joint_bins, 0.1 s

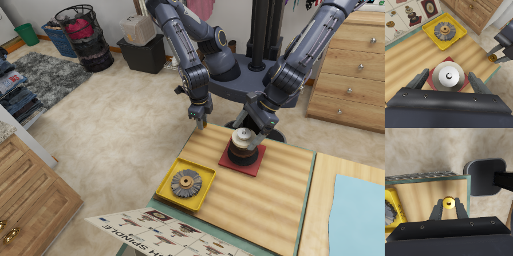R joints -1 40 27 98 -41 61 -42, 458 -81 72, 0 0 -100, -100 -1 0, 29. L joints -8 22 0 108 7 25 132, 515 103 138, 40 -41 -82, -71 -71 0, 98. Torso joints 511. Base. Camera 1016 240 752, -56 -38 -74, -44 89 -12

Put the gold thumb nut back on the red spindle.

128 126 133 124 130 136 114 2 130 119 128 131 128 134 126 227 128 128 128 128
